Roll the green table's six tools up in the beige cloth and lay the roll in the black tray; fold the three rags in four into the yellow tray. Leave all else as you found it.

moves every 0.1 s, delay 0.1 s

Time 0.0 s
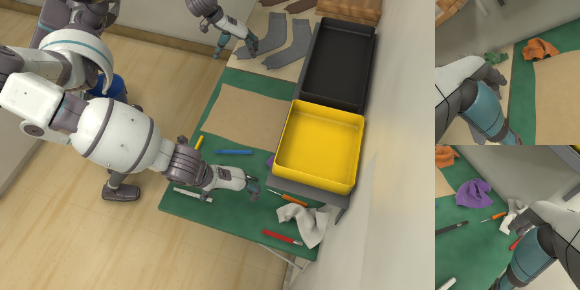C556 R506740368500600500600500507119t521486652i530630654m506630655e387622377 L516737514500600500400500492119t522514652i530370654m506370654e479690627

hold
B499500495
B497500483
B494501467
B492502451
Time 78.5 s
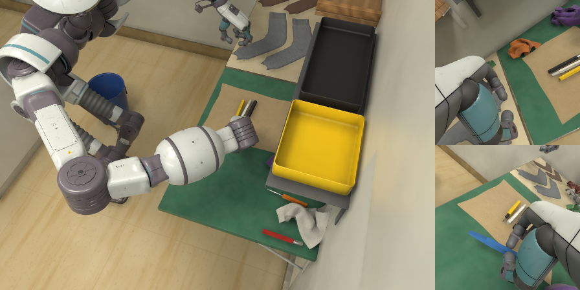C556 R515767433500600500518500598000t524543632i527571635m509555581e416700356 L517741534500600500406500533011t524464633i526420635m509446593e458701654

R501499507500510500500
R501499508500511500500
R501499510500512500500e497490499
R502499511500514500500e495488498
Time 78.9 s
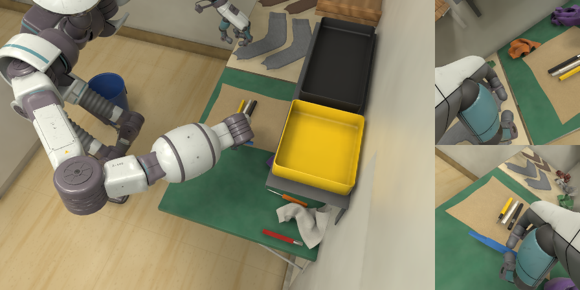C556 R516767436499600499534501594000t524543632i527571635m509555581e414698356 L517741534500600500406500533011t524464633i526420635m509446593e458701654

R502499512501515499500e496486499
R502499512501516499500e496487499
R502498513500517500500
R502500514500518500500
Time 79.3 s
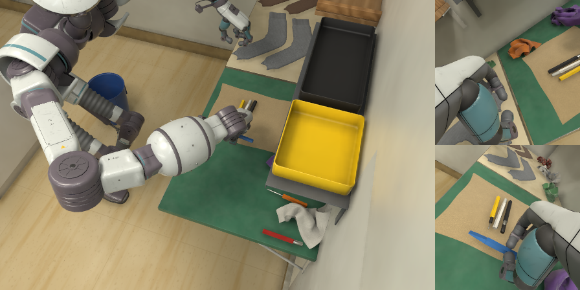C556 R517767441499600500555501584000t524543632i527571635m509555581e414692356 L517741534500600500406500533011t524464633i526420635m509446593e458701654

R503499515500518500500 L500500500
R502499516500519500500
R502499515500518499500e505473509
R501499509500512499500
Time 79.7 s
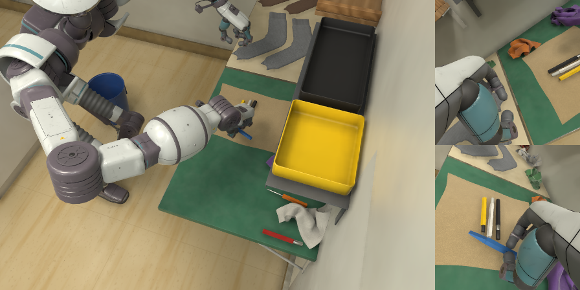C556 R518766447499600500575501566000t524543632i527571635m509555581e415683359 L517741534500600500406500533011t524464633i526420635m509446593e459700654

hold
R500501500
hold
R500500501500501500500
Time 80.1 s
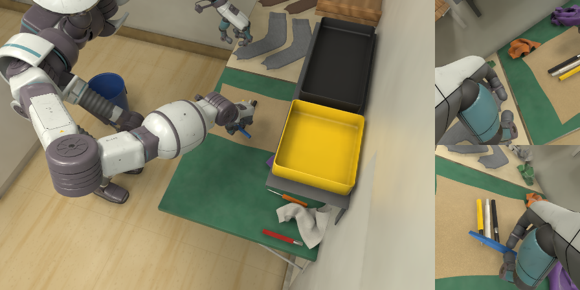C556 R518766448500600500577500563000t524543632i527571635m509555581e416681360 L517741534500600500406500533011t524464633i526420635m509446593e458700654

R501499507500508500500
R502499513500515500500
R503500517500519500500
R503500517500520500500t501503500
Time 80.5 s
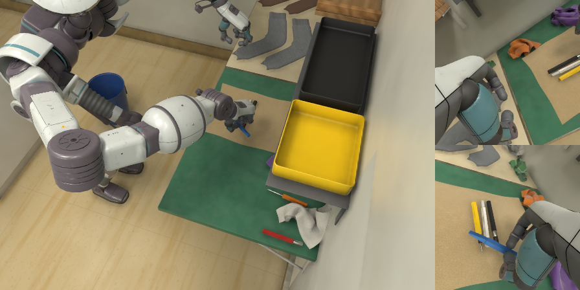C556 R519766453499600500589501545000t524543632i527571635m509555581e419677363 L517741534500600500406500533011t524464633i526420635m509446593e458700654

R503500516500520500500e514489514
R503499516500520500500
R502499516500519500500i500497499
R502499516500519500500
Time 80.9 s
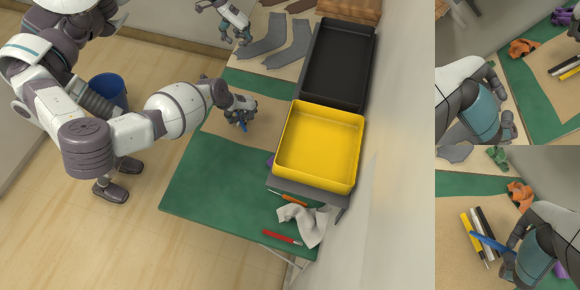C556 R520766459499600501598501522000t525543633i527571635m509555581e425674368 L517741534500600500406500533011t524464633i526420635m509446593e459700654

R502500514500518499500i501496499
R502500514500517499500e518497518
R502501514500516500500e518495519
R502500513499515500500
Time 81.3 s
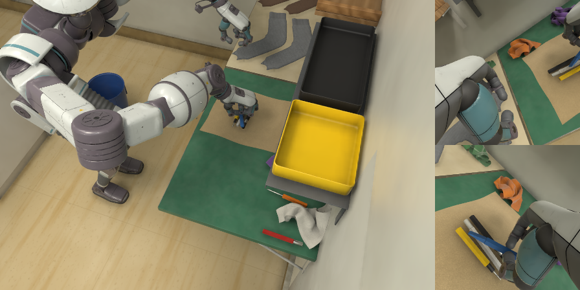C556 R521766465500600501600500497000t525543633i527571636m509555581e432673375 L517741534500600500406500533011t524464633i526420635m509446593e459700654

R502500512499514500500
R502500510500512500500
R501500509500511500500
R500500508500510500500e512496516
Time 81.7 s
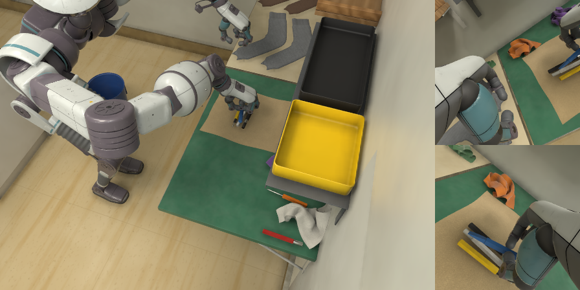C556 R522766469500600501598500479000t525543633i528571636m509555581e438673381 L517741534500600500406500533011t524464633i526420635m509446593e459700654

R500500507499508500500
R501500506499506500500
R500502505500505501500
R500504504500504501500
